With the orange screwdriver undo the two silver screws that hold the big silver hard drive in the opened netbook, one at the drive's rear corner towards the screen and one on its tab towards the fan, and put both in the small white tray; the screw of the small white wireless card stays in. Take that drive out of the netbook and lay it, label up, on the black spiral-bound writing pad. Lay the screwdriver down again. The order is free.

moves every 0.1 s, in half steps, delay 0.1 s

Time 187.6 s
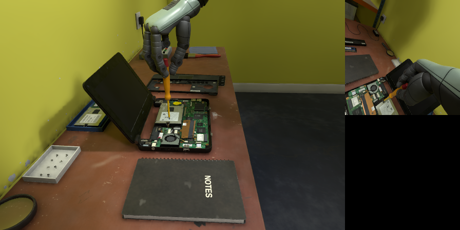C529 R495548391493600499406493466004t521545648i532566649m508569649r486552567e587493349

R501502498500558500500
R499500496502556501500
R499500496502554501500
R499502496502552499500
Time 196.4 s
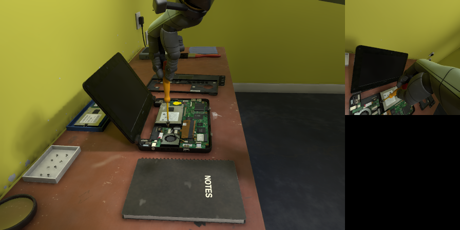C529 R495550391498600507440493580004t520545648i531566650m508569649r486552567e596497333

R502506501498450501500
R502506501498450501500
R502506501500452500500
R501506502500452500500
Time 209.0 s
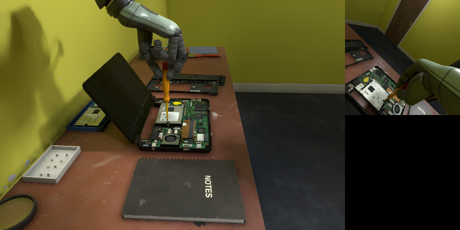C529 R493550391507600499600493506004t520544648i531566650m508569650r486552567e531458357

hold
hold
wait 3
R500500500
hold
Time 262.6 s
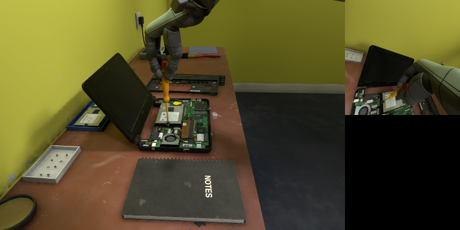C529 R494550390496600506424493565004t520545648i530566650m507568649r486552567e599497333

R502504501500450500500
R502504501500450500500
R502504501500450500500
R502504501500452500500
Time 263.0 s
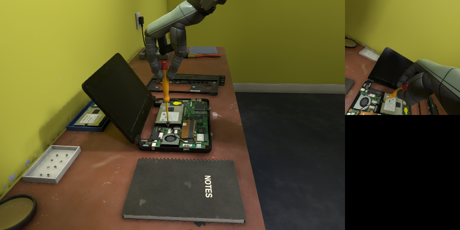C529 R494550390494600505406493532004t520545648i530566650m507568649r486552567e599497334

R502504501498452501500
R502504501498450501500
R502504501500450500500
R501504502499450498500
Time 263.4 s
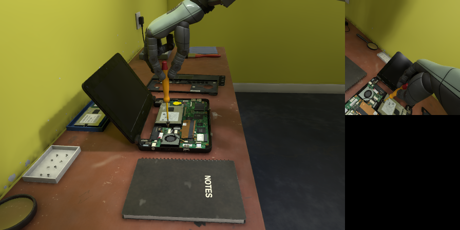C529 R494550390492600502400492496004t520545648i530566650m507568649r486552567e595496339

R501504502498450499500
R502504501498452499500
R502504501499462498500
R501504502500472500500t500516494m501492496
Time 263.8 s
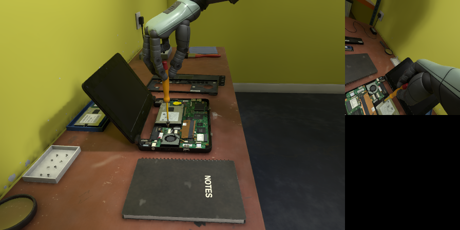C529 R495550391493600500408493461004t520545648i530566650m507568649r486552567e588494347

R500504500498484501500
R502504499
hold
hold
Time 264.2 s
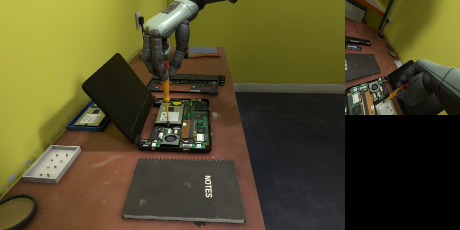C529 R495550391492600498412492453004t520545648i530567650m508569649r486552567e585493350

R500504500499490498500
R500504500499476498500
R501504502499464498500
R501504502499454498500
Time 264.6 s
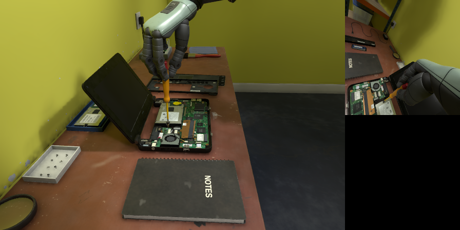C529 R495550391493600498418493443004t520545648i530567650m508569649r486552567e583491353

R501504502499450498500
R501504502500448500500
R501504502499448498500
R500504500499450498500
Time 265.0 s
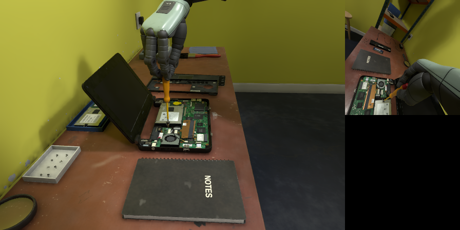C529 R495550391493600496445493417004t520545648i530566650m508569649r486552567e573486362

R501504502499450498500
R501504502499448498500
R500504500499448498500
R500502500499450498500
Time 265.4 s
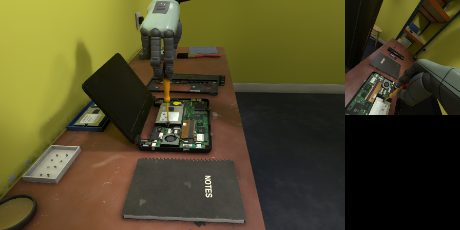C529 R495550391496600494480493402004t520545648i530566650m508569649r486552567e562478370

R501502502501450498500
R499504502501450498500
R500504500501460498500
R500502500501472498500
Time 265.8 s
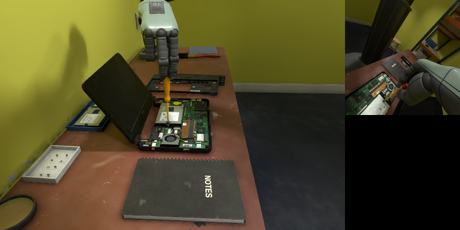C529 R494550392498600493517493402004t520545648i530566650m508569649r486552567e549466375

R502502499499484498500
hold
hold
hold
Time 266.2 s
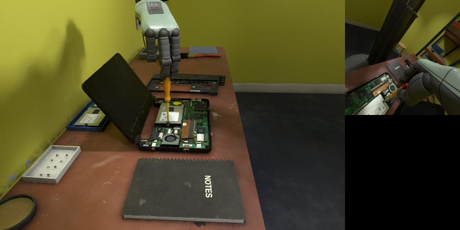C529 R494550392500600492526493404004t520545648i530566650m508569649r486552567e544461377

R500498500
R500494500
R500492500502506499500
R500492500502514499500t499510497i499493497m500494498
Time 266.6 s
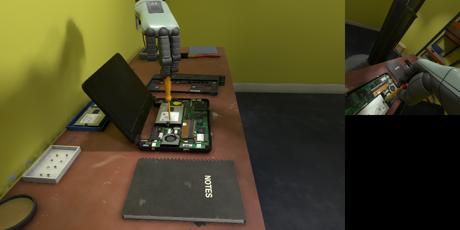C529 R494549392500600493526493404004t520545648i530566650m508569649r486552567e545461377

R502494499500526500500t499511497
R502496499500538500500t499510497
R504500499500548500500t500512496m500492497
R503500497499554502500t501513495i498493497m500491496
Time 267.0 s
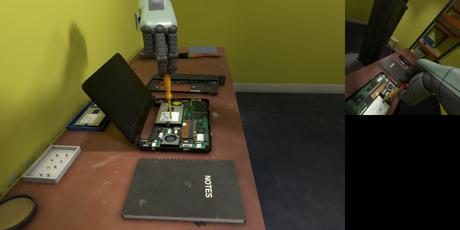C529 R495548392499600494503494400004t518544648i531565649m508570650r486552567e552469374

R503500497499558502500t501515494i498492497m500490495
R501500498500560500500t501516494
R501500498500558500500
R501502498501558502500t502516495m499491496
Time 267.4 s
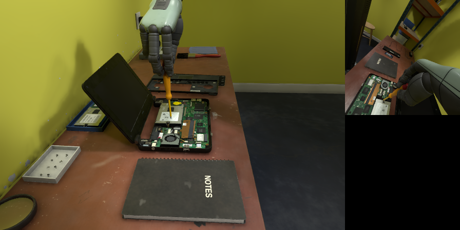C529 R495548391496600495459494409004t519545648i531565649m509570650r486552567e565480367

R501502498501558502500
R501500498501558502500
R501500496501558502500m500490495
R501502496501558502500
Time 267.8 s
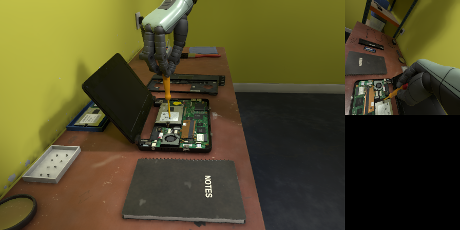C529 R495548391494600497424493435004t519545648i531565649m508570650r486552567e578489357

R499502498500558500500
R499500498500558500500
R499500496502558501500
R499502496502558501500
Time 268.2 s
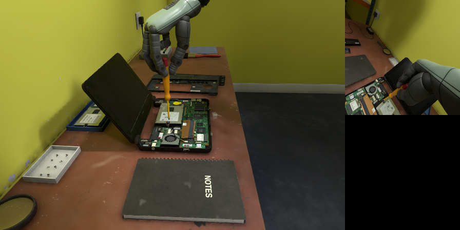C529 R495548390493600499403493475004t519545648i531565649m509570650r486552567e588494346

R499502496502558499500
R499502498502556499500t503516494
R498502499502552501500
R498502499502552501500
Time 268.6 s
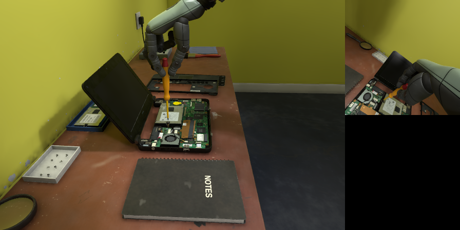C529 R495548390494600502402493518004t519545648i531565649m509570650r486552567e597496337

R498500499502550499500
R498500499502548499500
R498500501502548499500
R498502501502548499500
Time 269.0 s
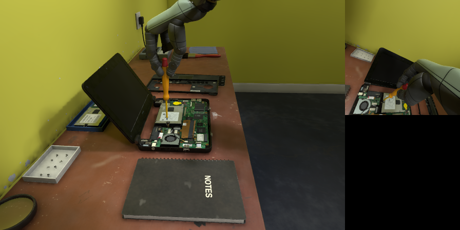C529 R494548390495600505416493553004t519545648i531565649m509570650r486552567e600497333

R498502499500550500500
R498500499500552500500
R496500499499554498500
R496500501499556498500
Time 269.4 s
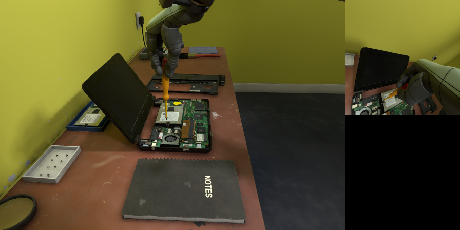C529 R494548390497600507442493581004t519545648i531565649m509570650r486552567e598497333

R498500501501558498500
R498500501501558498500
R496500501499558498500
R496500501499558498500t504516494m499489495
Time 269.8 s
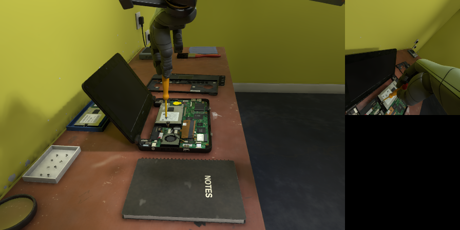C529 R494548390500600507483493598004t519545648i531565649m509570650r486552567e588495334

R496500501499558498500
R498500501499558498500
R498500501499560498500
R498500501498560499500
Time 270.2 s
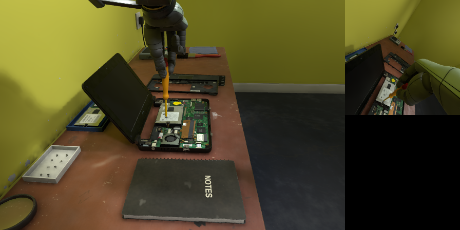C529 R493548390503600507527492596004t521545648i531566649m508569649r486552567e574491337

R499500502498558499500
R499500502498558499500
R499498502498558499500
R501498502498558499500
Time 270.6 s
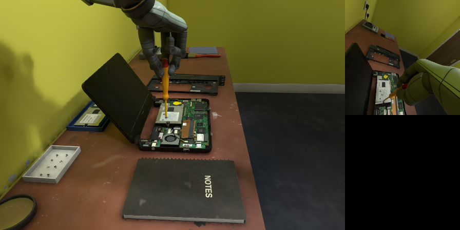C529 R493548391505600505566493575004t521545648i531566649m508568649r486552567e558484341

R501498502498558499500
R501498502498558499500
R501498504498558499500
R501500504498554501500
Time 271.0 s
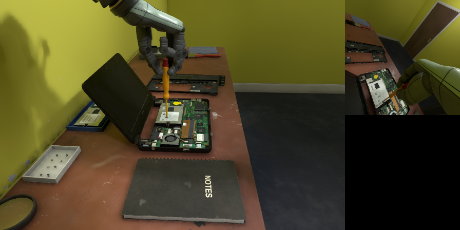C529 R493548391507600502592493539004t521545648i531566649m508568649r486552567e544473348

R501500502498546501500t501516495m499491496
R501502502498534501500
R501502502498522501500
R500502500498512501500
